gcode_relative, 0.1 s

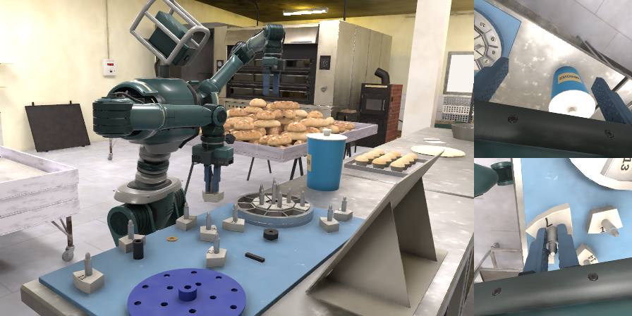R 323 -223 111, 0 0 -100, 100 0 0, 13. L 356 217 375, 0 0 -100, 0 100 0, 110. Base. Camera 781 -1221 436, -35 91 -21, 93 37 3

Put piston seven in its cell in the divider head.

T1 G91 G1 X7.5 Y6.6 Z15.6 A-0.1 B0.1 C-3.7 S0.0
